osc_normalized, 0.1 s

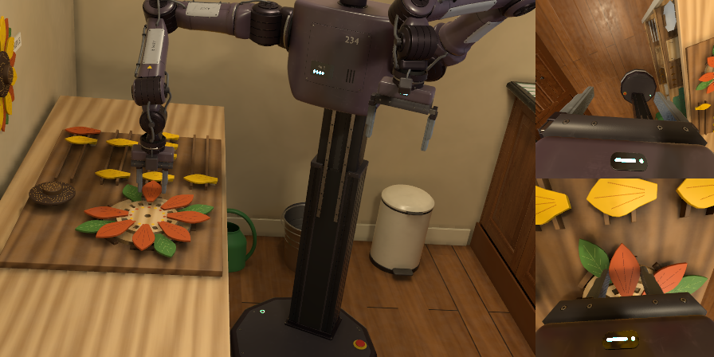R 364 -408 66, 0 0 -100, -43 90 0, 54. L 454 235 422, 0 0 -100, 0 -100 0, 110. Base. Camera 1788 412 980, -84 -29 -46, -37 92 10

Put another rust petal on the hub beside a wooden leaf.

[-0.002, 0.002, -0.017, 0.000, 0.000, 0.000, 0.21, 0.000, 0.000, 0.000, 0.000, 0.000, 0.000, -1.00, 0.000, 0.000, 0.000]
